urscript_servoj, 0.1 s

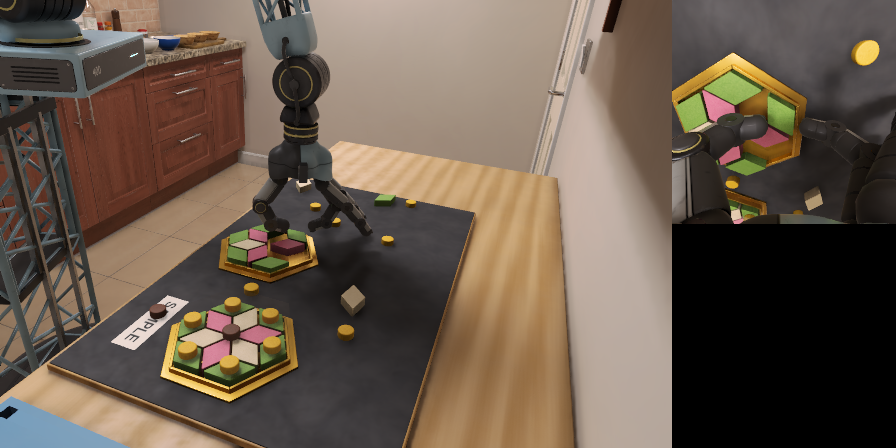R joints 27 46 5 117 -13 17 -19, 578 -223 45, 0 -1 -100, 99 13 0, 34, tips 0 -30 158, 30 124 158, 0 27 160, -30 123 157. Torso joints 671. Camera 610 -1038 478, 4 89 -46, 100 -2 5
servoj([0.4716, 0.7986, 0.0823, 2.0468, -0.2217, 0.3025, -0.3300])
rq_move(199)
set_thumb([0.000, -0.030, 0.158])
set_index([0.030, 0.124, 0.158])
set_middle([0.000, 0.027, 0.160])
set_ring([-0.030, 0.123, 0.157])
set_torso([0.671])

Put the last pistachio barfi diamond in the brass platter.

servoj([0.4144, 0.7814, 0.0774, 2.0231, -0.1767, 0.3411, -0.2579])
set_thumb([0.000, -0.029, 0.158])
set_index([0.030, 0.124, 0.157])
set_ring([-0.030, 0.124, 0.157])
